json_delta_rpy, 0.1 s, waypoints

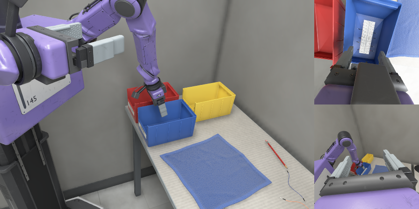R 398 -103 645, 21 98 -7, 98 -21 0, 94. L 336 392 155, 20 20 -96, 71 -71 0, 77. Camera 660 -450 801, -31 76 -57, 92 40 4

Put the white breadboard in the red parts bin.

{"right": {"position": {"x": 0.5, "y": 0.5, "z": -0.5}}, "left": {"position": {"x": 7.9, "y": 8.4, "z": -33.7}}}
